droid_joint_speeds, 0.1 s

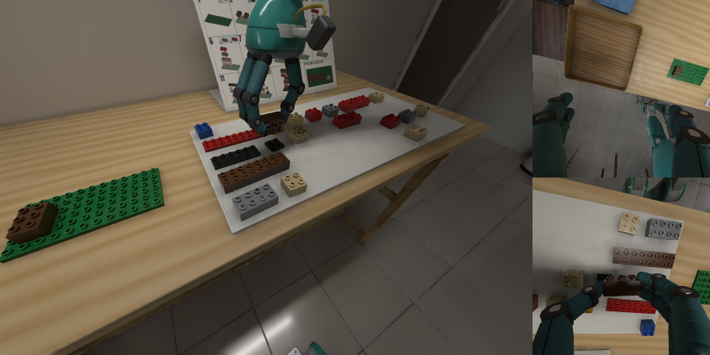R joints 89 80 -88 122 91 -64 -30, 385 -237 851, -4 12 -99, 0 99 12, 41, tips 0 -29 145, 12 29 146, -12 29 146. L joints 107 94 -68 96 -71 106 -60, 440 400 1124, 0 0 -100, 0 -100 0, 126, tips 0 75 145, 12 -74 147, -12 -74 147. Torso joints 453. Base. Head -39 46. Camera 169 -51 998, 54 -44 -72, -63 -78 0

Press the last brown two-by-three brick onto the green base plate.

[-0.11, 0.08, 0.00, -0.40, 0.74, -0.40, -0.60, 0.80, 0.000, 0.000, 0.000, 0.000, 0.000, 0.000, 0.000, 0.000, 0.000, 0.01, 0.00, 0.00, 0.01, 0.00, 0.00, 0.01, 0.00, 0.000, 0.000, 0.000, 0.000, 0.000, 0.000, 0.000, 0.000, 0.000, 0.000, 0.000, 0.000, 0.00, 0.00, 0.00]
